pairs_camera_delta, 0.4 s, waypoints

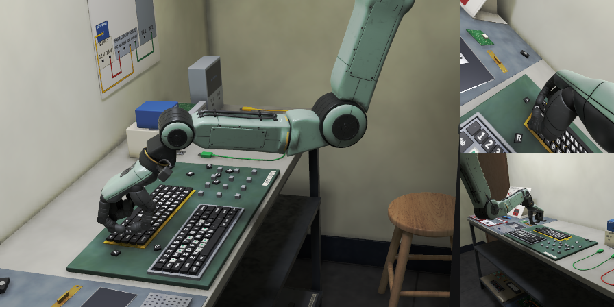R -221 170 1515, 6 92 39, -99 2 10, 3, tips 22 39 129, 24 68 131, 8 54 76, -13 51 68. Camera 782, -7 -92 -39

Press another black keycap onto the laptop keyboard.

position x=+51 y=-2 z=-1 rotation rx=-1.8 ry=-24.8 rz=-11.1 grip=-3 thumb thumb_x=+1 thumb_y=+7 thumb_z=-3 index index_x=+1 index_y=-6 index_z=-3 middle middle_x=+0 middle_y=-1 middle_z=+1 ring ring_x=+0 ring_y=-1 ring_z=+0
